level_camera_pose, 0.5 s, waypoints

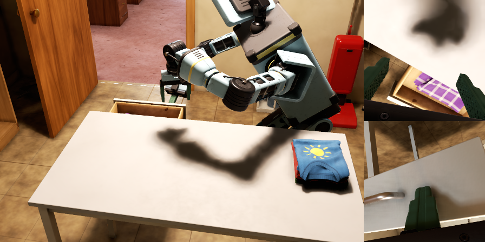R -70 1054 1670, -36 57 -74, 90 -1 -45, 0. L -35 846 1411, 0 100 0, -99 0 -16, 94. Base. Camera 1813, -1 56 83, 100 1 0
R483764667464557426590499455000 L491712603500600500401500484094 B500500500

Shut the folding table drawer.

R480764651464557426590499456000
